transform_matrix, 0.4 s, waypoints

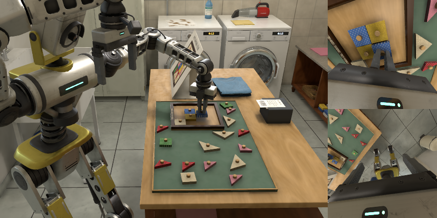R 340 -33 438, 0 0 -100, 0 -100 0, 110. L 312 528 60, 0 0 -100, 99 13 0, 12. Base. Camera 876 -600 743, -50 72 -48, 83 56 -1
right matrix: 1.000 -0.001 0.001 0.340 -0.001 -1.000 0.002 -0.033 0.001 -0.002 -1.000 0.438; gripper: 0.110
left matrix: -0.128 0.992 -0.001 0.312 0.992 0.128 0.001 0.528 0.001 -0.001 -1.000 0.060; gripper: 0.012
base: 0.000 0.000 0.000

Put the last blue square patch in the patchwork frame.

left matrix: -0.121 0.993 -0.006 0.312 0.993 0.121 0.002 0.527 0.003 -0.006 -1.000 0.057; gripper: 0.000
base: -0.001 0.000 0.000
